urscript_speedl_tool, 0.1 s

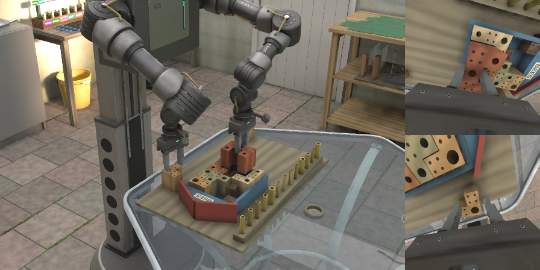R -96 935 1528, 1 100 1, -71 1 -70, 53. L 146 887 1571, 0 100 0, -59 0 -81, 35. Base. Camera 1772, 0 47 88, 100 -1 0

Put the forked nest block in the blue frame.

speedl(in_tool([0.000, -0.002, 0.020, 0.00, 0.00, 0.00]), a=5) # right
rq_move(133) # right
speedl(in_tool([0.000, -0.001, 0.020, 0.00, 0.00, 0.00]), a=5) # left
rq_move(254) # left
set_base([0.000, 0.000, 0.00])
